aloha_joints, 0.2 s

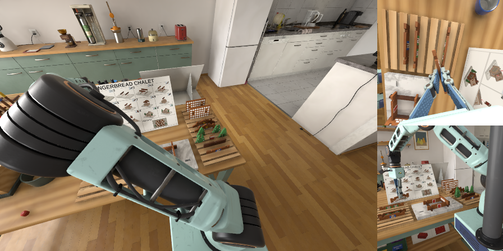R joints -72 42 -45 82 31 68 85, 440 389 894, 1 1 -100, 89 46 2, 7. Torso joints 249. Base. Camera -1 118 1387, 68 -15 -72, -21 -98 0
[-1.250, 0.733, -0.782, 1.433, 0.539, 1.178, 1.491, 0.05, 0.249, 0.000, 0.000, 0.000]

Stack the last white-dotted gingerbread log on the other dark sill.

[-1.263, 0.659, -0.765, 1.527, 0.486, 1.147, 1.338, 0.00, 0.249, 0.000, 0.000, 0.000]
